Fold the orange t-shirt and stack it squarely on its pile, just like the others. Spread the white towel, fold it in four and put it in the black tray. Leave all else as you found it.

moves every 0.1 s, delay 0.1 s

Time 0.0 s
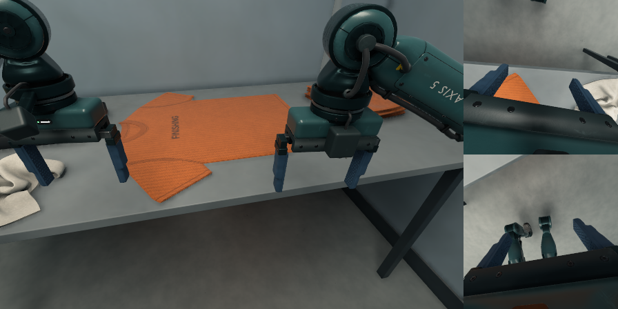C535 R535564320500600500600500507110e600542302 L442562321499600501400499493110e386539282 E496535

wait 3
Re501498499 Le500498500
R500501500e502497499 L500501500e499497499
Re502496499 Le498495498
Re502496499 Le497495498
Re503494498 Le498494498
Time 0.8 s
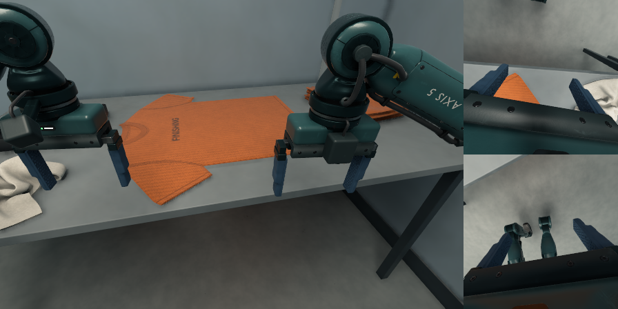C535 R535566320500600500600500507110e600544302 L442564321499600501400499493110e385541282 E496535

Re503494498 Le498493498
Re502494498 Le497492498
Re503493498 Le498492496
Re503491497 Le497490497
Re504490497 Le498490496
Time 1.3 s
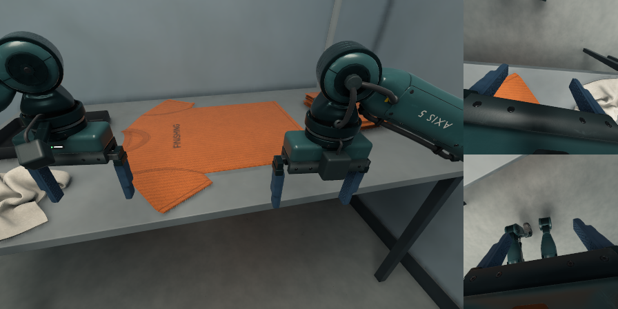C535 R535574320500600500600500507110e602548301 L442572321499600501400500494110e384544281 E496535

Re504489496 Le497488496
R500501499e504489496 Le497488496
Re503490496 Le498488496
Re503489496 Le498488496
Re503487496 Le498486496
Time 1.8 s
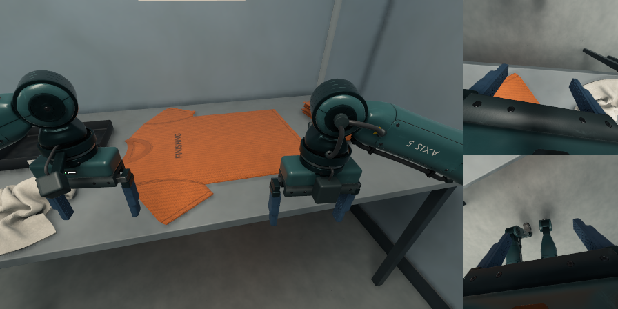C535 R535585320500600500600500507110e603553299 L442583321499600501400500494110e383550279 E496535

R500500500e503487496 Le498486496
Re502488496 Le499486497
Re502488496 Le499486497
Re502487496 Le499486497
Re502487496 Le499487497
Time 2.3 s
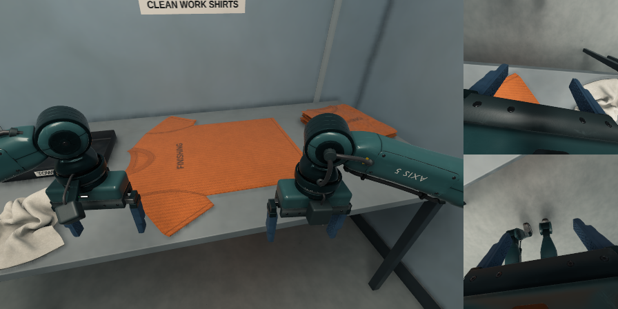C535 R535597320500600500600500507110e604559297 L442595321499600501400499494110e382554277 E496535

Re501487496 Le499487497
R500499499e501487496 Le500486497
Re501486496 Le500485497
Re501486496 Le500485497
R499500500e500487497 Le500486498
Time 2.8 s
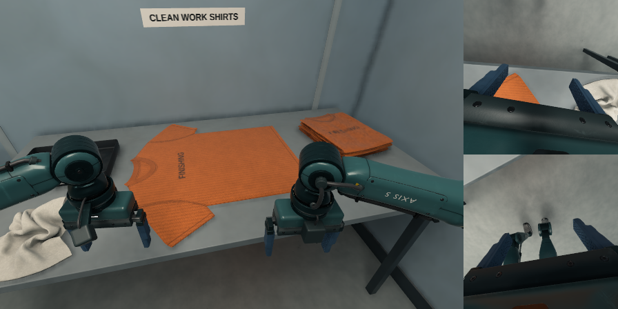C535 R535609320500600500600500507110e605564295 L442607321500600501400500494110e382559275 E496535

Re500488497 Le500488498
Re500490497 Le501489498
Re500491497 Le501490499
Re500492498 L500499500e500491499
R500499500e501492498 Le500493499
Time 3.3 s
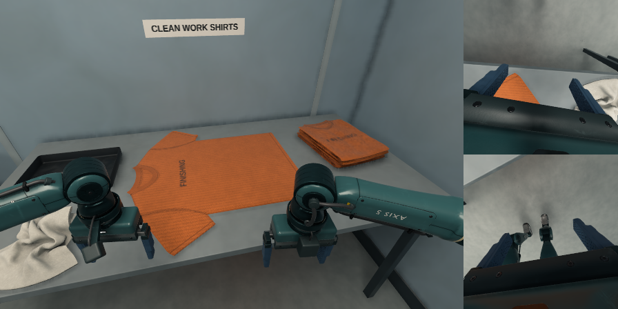C535 R535619320500600500600500507110e605568294 L442617321500600501400500494110e382562274 E496535

Re500493498 Le500494499
hold
Re500496499 Le500495500
hold
hold
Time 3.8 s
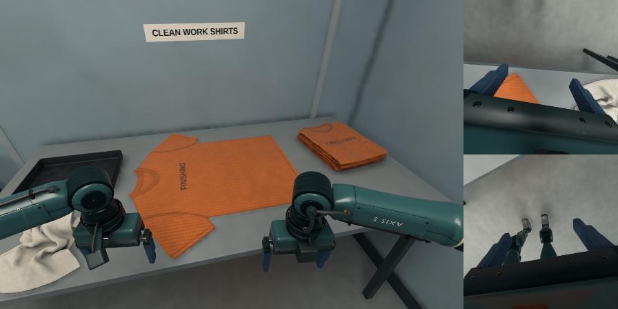C535 R535623320500600500600500507110e605569293 L442621321500600501400500494110e383564274 E496535

hold
L500499500
hold
R500499500
hold
E501506
E503527
E507558
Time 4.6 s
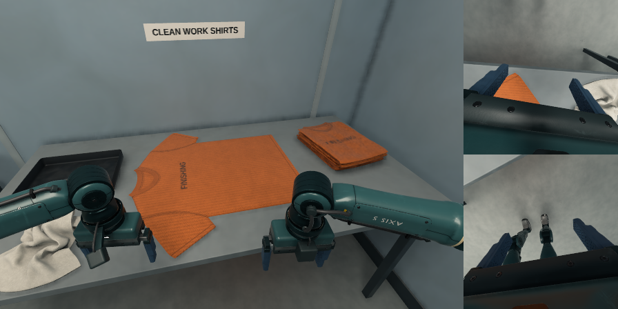C536 R535623320500600501600500506110e605568293 L442621321500600501400500494110e383563274 E496535

E511588
E513603
E512597
E509569
hold
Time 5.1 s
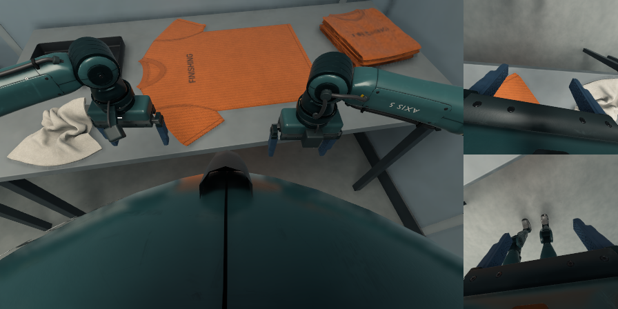C561 R540614324500600501600500501110e608560293 L447612330500600501400500499110e385554286 E499561

hold
hold
hold
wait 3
E500488
E500461
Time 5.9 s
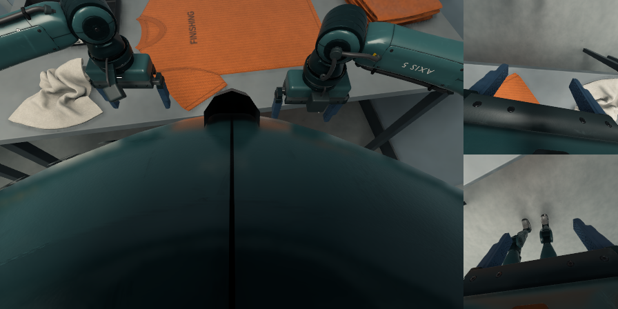C566 R541613325500600500600500500110e609558293 L449611332500600501400500501110e386553289 E500566

E500430
E500410
E500411
E500435
hold
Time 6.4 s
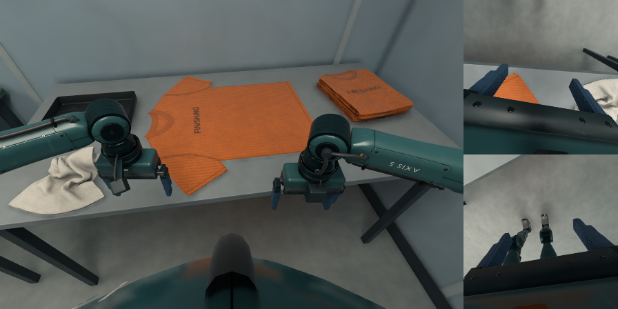C545 R541619319500600500600500500110e609565287 L449617327500600501400500501110e386560284 E500545

hold
hold
hold
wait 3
B504498501
B512492505
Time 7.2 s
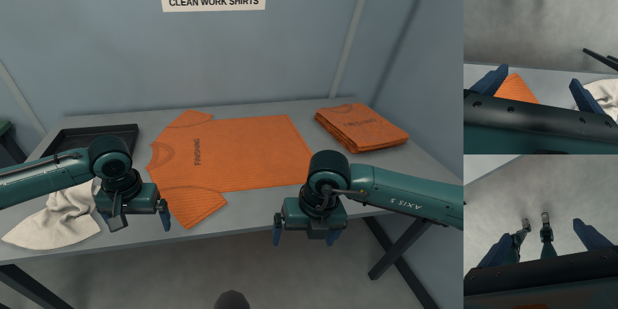C540 R541621318500600501600500500110e609567286 L449619326500600501400500501110e386561283 E500540

B523485509
B533478513
B541473517
B548469520
B551467521
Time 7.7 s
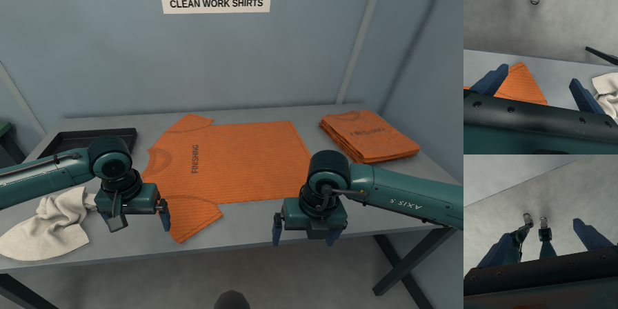C540 R541621318500600501600500500110e608567283 L449619326500600501400500501110e385561281 E500540

B552467520
B550468520
B546470519
B539474516
B530480512
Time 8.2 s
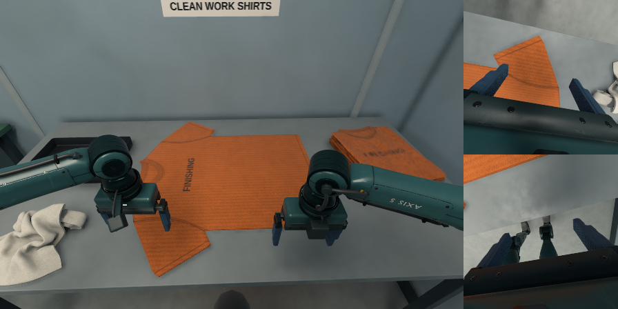C541 R541621318500600500600500500110e608566283 L449619326500600501400500501110e385561281 E500540

B520487508
B510494504
hold
hold
hold
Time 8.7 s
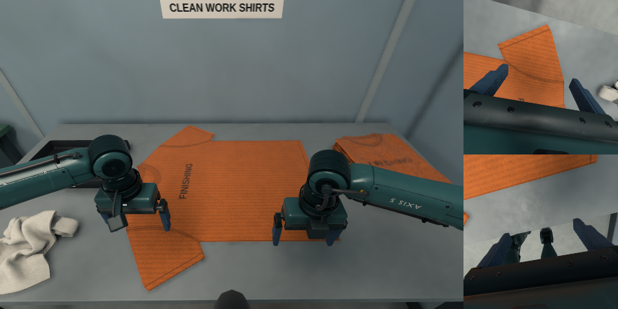C541 R541621318500600500600500500110e609567287 L449619326500600501400500501110e386561283 E500540

L500500500
hold
hold
R503502503500503500460 L498502503500503500460
R506504507500507500460 L496504506500507500460
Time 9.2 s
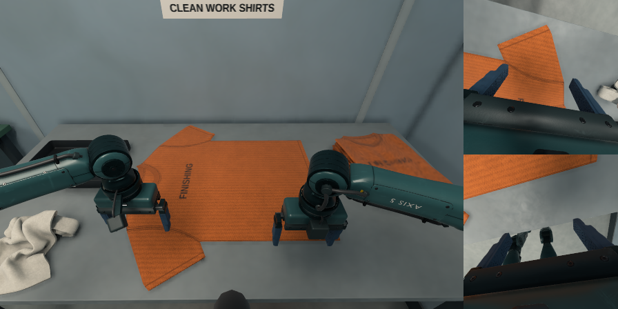C540 R541621318500600501600500499109e609567287 L449619326500600501400500501110e386561283 E500540

R509506512500511500460 L494506510500511500460
R511507515500513500460 L492508512500513500460
R513508517500515500463 L490509514500515500462
R514509518500517500500 L489510515500517500500
R515509519500517500500 L489510516500517500500
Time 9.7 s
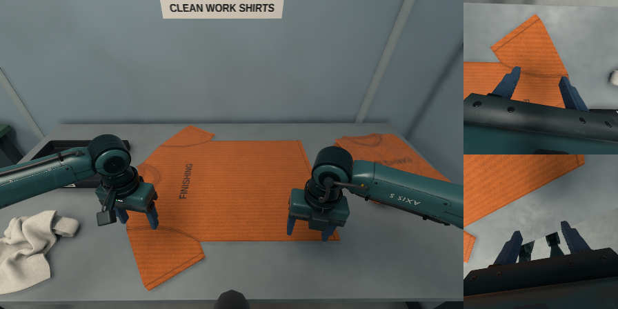C541 R547625326500600500597500477067e610567285 L444623332500600501403500524065e386562283 E500540

R515509519500517500500 L490510516500517500500
R514509519500517500500 L490509516500517500500
R514510518500517500500 L489509516501517500500
R514510518500517500500 L489510515501517500500
R514509519500517500500 L489510515500517500500
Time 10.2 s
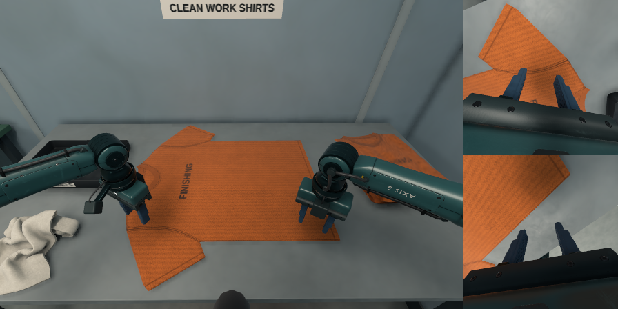C541 R554630335500600500585500447050e610568285 L439628340500600501415499553050e388562285 E500540

R514509519500517500500 L489510516500517500500
R514509519501517500500 L489510516500517500500
R515509518501517499500 L490510515500517500500
R515509518500517499500 L490509515500517500500
R514509519500517500500 L489509516501517500500e506499506
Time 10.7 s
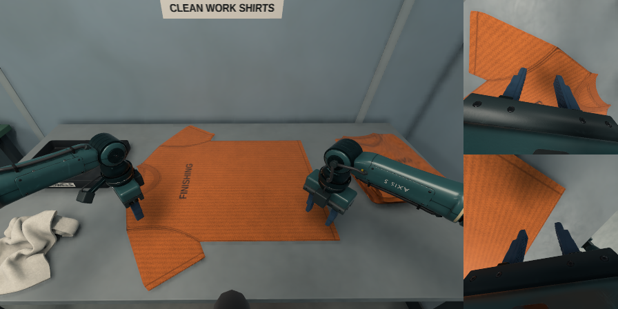C540 R562634345501600500565500424050e608570286 L433634348500600500436500576050e391564287 E500540

R514509519500517500500 L489510516501517500500e507499507
R515509519500517500500 L489510516500517500500
R514509519500517500500 L490510516500517500500
R514509519501517500500 L490509516501517500500
R514509519501517500500 L489510515501517500500
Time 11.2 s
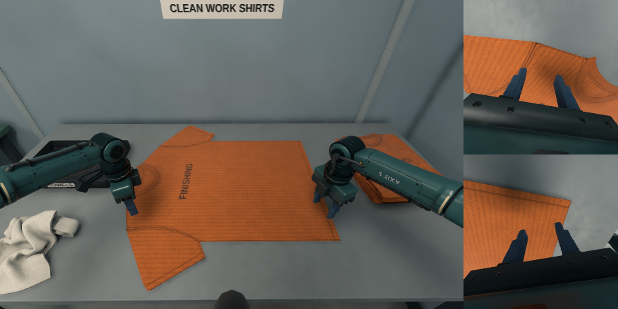C541 R570639355500600499538499407050e603572289 L428639357500600500462500593050e395564291 E500540

R515509518500517499500 L489510515500517500500
R514509518500517499500 L489510515500517500500
R513509517501515500500 L491508514500515500500
R511507514501513500500 L492507512501513500500
R508505510500510500500 L494505510501510500500
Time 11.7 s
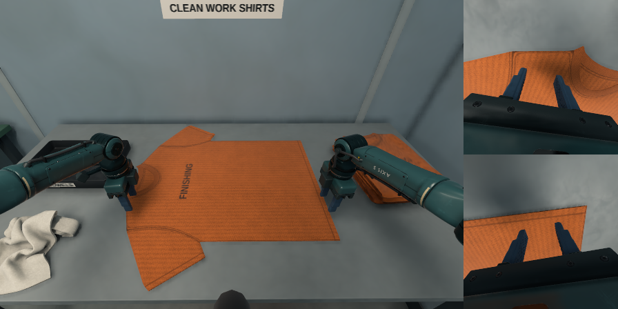C541 R577644364500600500509500400050e597573293 L422644364500600499491501600050e402566295 E500540

R505503508500506500500 L495504506500507500500
R503501504500503500500 L498502503
R501500501
hold
hold
R499510501 L499509501
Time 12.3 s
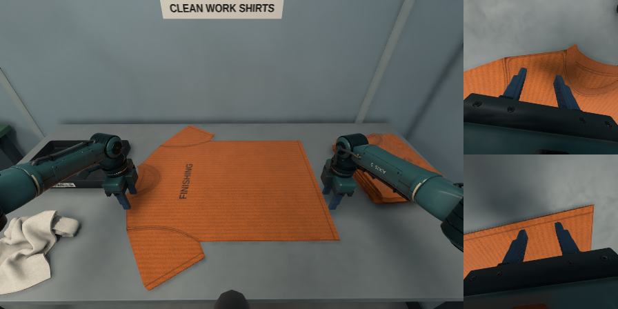C540 R579645367500600500500500400050e593573296 L421645367500600500500500600050e405567297 E500540

R497520501 L499519501501500501500
R496524501501500499500 L499524501
R497521501 L498521501
R499513500 L499513501
R499505500
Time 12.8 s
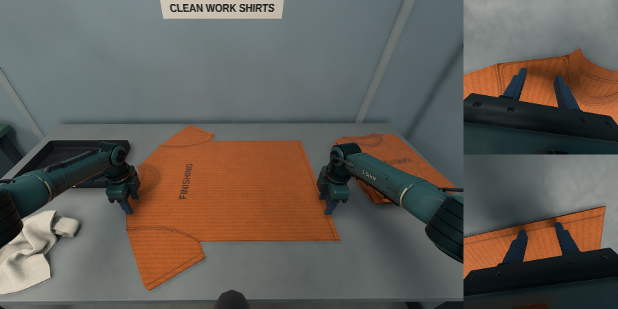C541 R578654368500600500500500400050e588576296 L420654367500600500500500600050e410571297 E500540

hold
R500500500
hold
R501501500 L500501500
R500503500 L500503500
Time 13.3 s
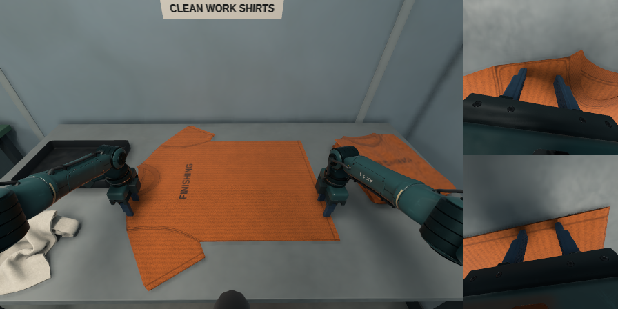C541 R578655368501600501500501400050e587576297 L420655367500600500500500600050e411572298 E500540

R500504500 L500504500
R500504500 L500503500
R500504500 L500503500
L500504500
L500504501
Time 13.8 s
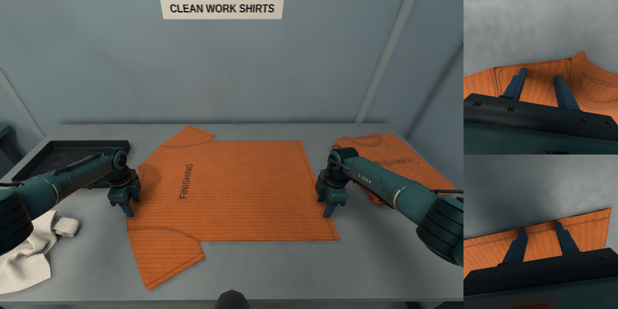C540 R578656368501600501500501400050e586577297 L420657368500600501500499600050e412573298 E500540

L500504501
L500504500
L500504500
hold
R500504500
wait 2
R500504500500500500497 L500504500500501500497
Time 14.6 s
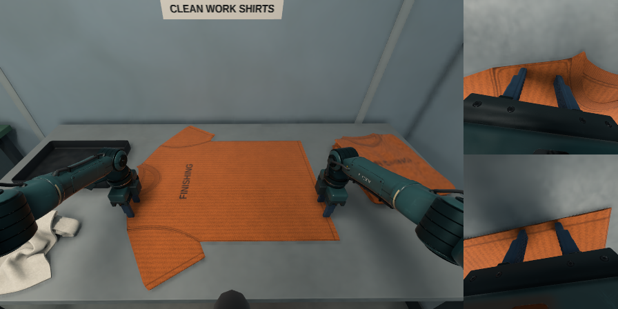C540 R578656368501600501500501400050e586577298 L420657368500600501500499600050e413573299 E500540

hold
R500504500499500500497
L500503500500500500508
R500504500500500500497 L500503500500500500508
L500504499
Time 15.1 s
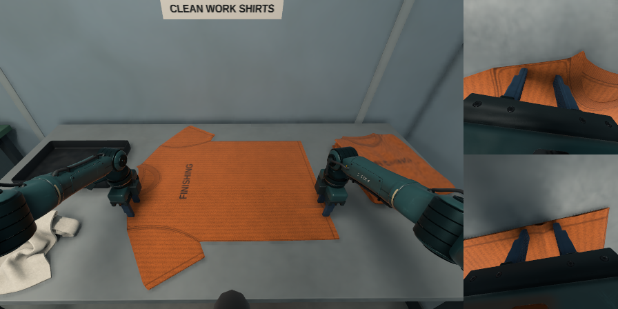C540 R578656368501600500500500400042e585576298 L420657368500600501500499600047e413573298 E500540

R500503499500500500497 L500504499499500500497
R500504499 L500504499499500500496
R500504499500500500497
L500504499500500501497
R501504499499500501497
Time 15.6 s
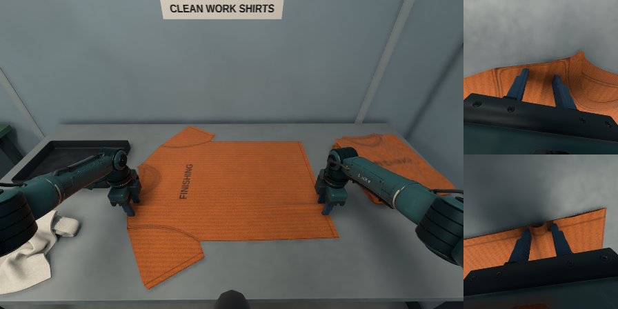C540 R578656368501600501500501400036e586576297 L420657368500600501500499600040e413573299 E500540

L499504499500500500497
R501504500500500500497
L500504499499500500497
R501504499500500500497
L500504500499500500497
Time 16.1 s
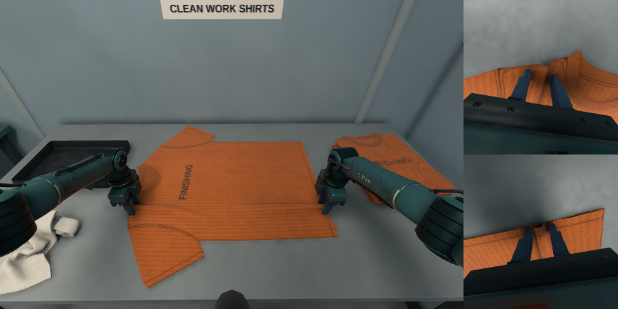C540 R578656368500600501500501400027e586577298 L420657368500600501500499600035e413573298 E500540

R500504499499500500497
L499504499500500501497
R500504500500500500497
L499504499500500500497
R501504499500500500497
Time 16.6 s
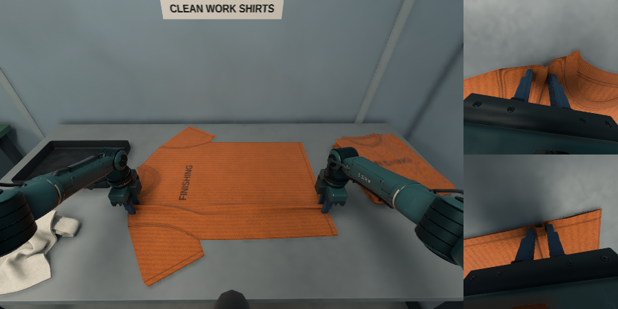C540 R578656368500600501500501400022e586576298 L420657368500600501500499600026e413573298 E500540

L500504499499500500497
R501504499499500500497
L499504499499500501497
R500504499500500500497
L499504499500500500497
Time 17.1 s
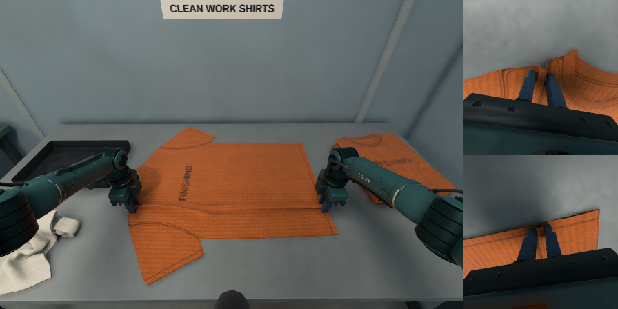C540 R578656368500600501500501400014e585576298 L420657368500600501500499600021e413573299 E500540

R501504499499500500497
L499504499499500500497
R500504499500500500497
L500504499500500501497
R501504499
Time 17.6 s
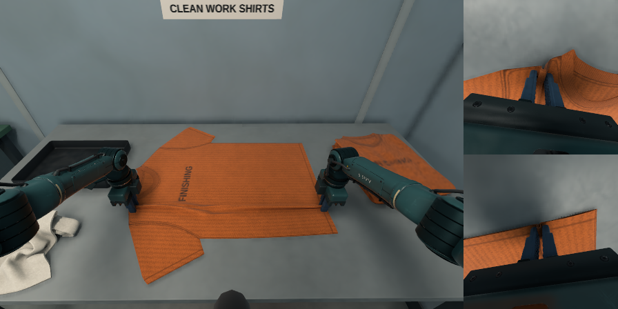C540 R578656368500600501500501400008e586576297 L420657368500600501500499600013e413573299 E500540

L499504498499500500497
R500504499499500500497
L499504499499500500497
hold
hold
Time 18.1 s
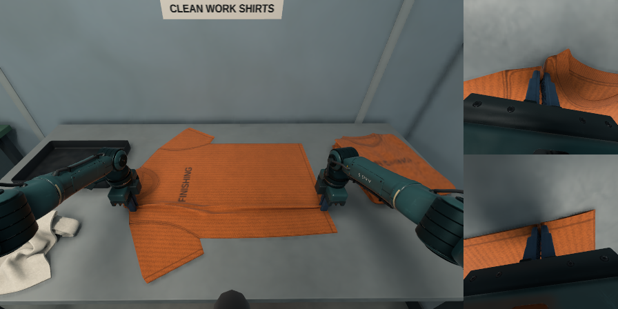C540 R578656368500600501500501400004e586576297 L420657368500600501500499600006e413573299 E500540

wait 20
R501500497500500500500 L500500497500500501500
R501495494501500500500 L500494494501500501500
R501487492502500500500 L499487491502500500500
R501480490502500500500 L499480489502500500495
R500477488502500500500 L500477488502500500500
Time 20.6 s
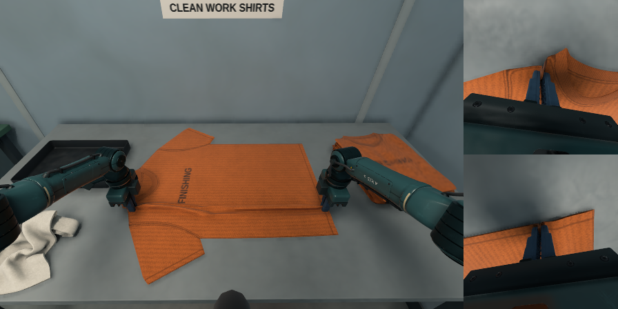C541 R578653366500600502500502400004e592576294 L420654366499600502500498600006e406572295 E500540

R500476488503500500500 L500476488503500500500
R501475488503500500500 L500475487503500500500
R501475487503500500500 L500474487503500500500
R500475487503500501500 L500475487503500499500
R500475488503500501500 L500476488502500500500
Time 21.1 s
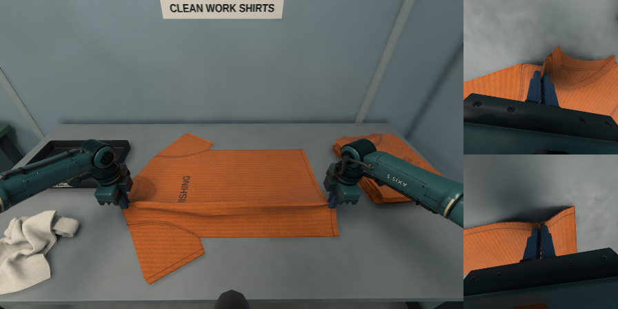C540 R578641360501600508501508400004e605572287 L420641359499600508500492600004e393566288 E500540

R501475488502500500500 L500475488502500500500
R501475488502500500500 L500475488503500500500
R500475488503500500500 L499475487503500500500
R500475488503500500500 L500476488503500500500
R501478490503500500500 L500479489e489488490
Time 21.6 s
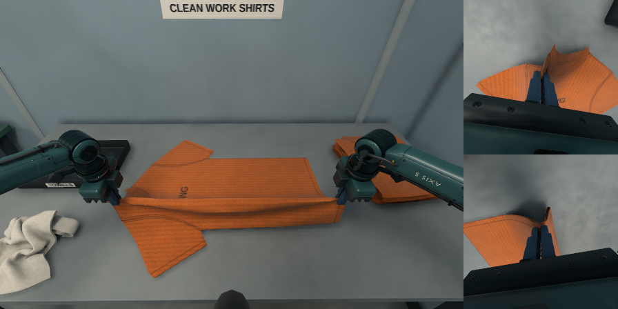C541 R578627353500599513501513401004e614567280 L420628353499599513500487599004e384560280 E500540

R501482492 L500482491502500500500
R500487493501500500500 L500486493
R500490495501500500500 L500490495501500500500
L500495498
hold
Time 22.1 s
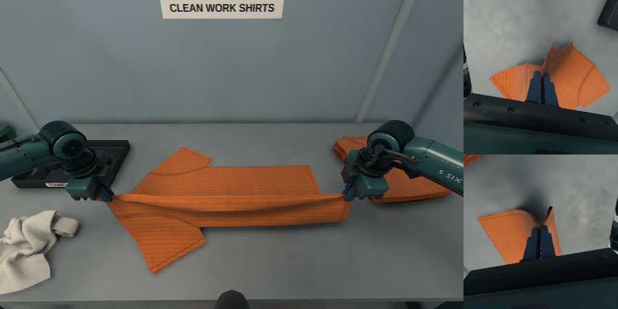C541 R578618348500599517501517401004e619563276 L420619348500599517500483599004e379556276 E500540

R500500500
hold
hold
hold
hold
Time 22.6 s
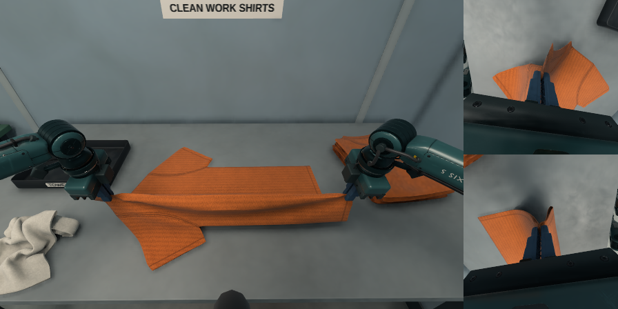C541 R578618348500599517500517401004e619563276 L420619348500599517500483599004e379556276 E500540

hold
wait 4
R500494498501500500500 L499494498501500500500
R500488496502500500500 L499487495502499500500
R500480493503500500500 L500480492503499500500
R501476491503500500500 L500476491503500500500
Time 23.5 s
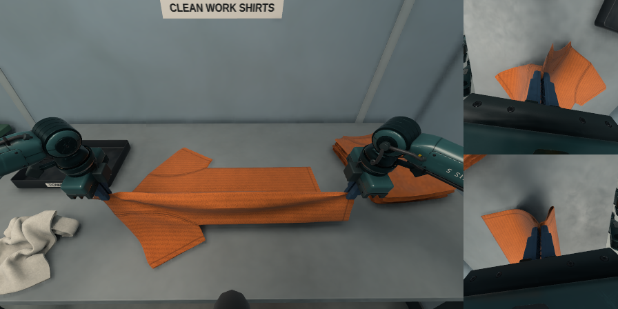C541 R578615347500598518500518402004e620562275 L420615347499598518500482598004e378555274 E500540

R501472489503500500500 L500472490504500500500
R500470488504500500500 L500470488504500500500
R500469488504500500500 L500470487504500500500
R500470487504500500500 L500470487504500500500
R501470487504500500500 L500470488504500500500
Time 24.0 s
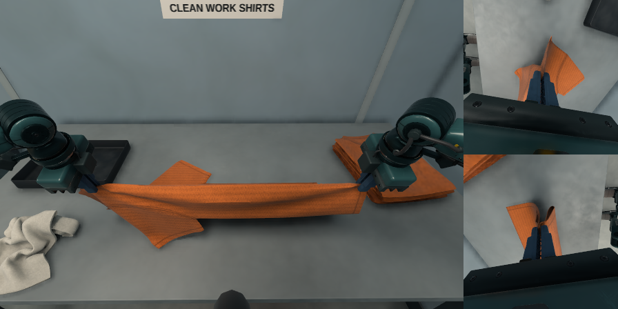C540 R578600341500597525500525403004e625557270 L420600341500597526500474597004e374550268 E500540

R501471487504500500500 L500471487503500500500
R500470487503500500500 L500471486504500500500
R500471486503500500500 L500471486504500500500
R500471486504500500500 L500470486504500500500
R500471486504500500500 L500471486503500500500
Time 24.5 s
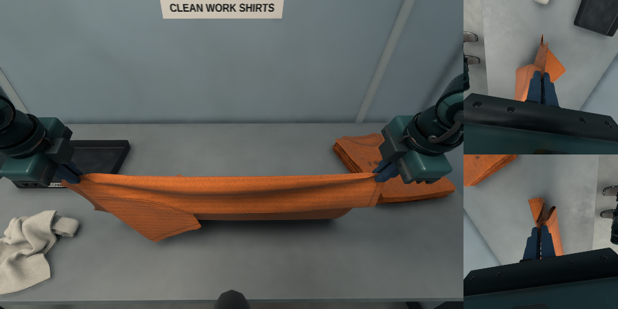C541 R578584334500595532501532405004e628551265 L420585334500595533499467595004e370545261 E500540

R501471485504500500500 L500472486504500500500
R501471485504500500500 L500472486504500500500
R500472485504501500500 L500471485504500500500
R500472485504501500500 L500471484504500500500
R500472485504500500500 L500472484504500500500
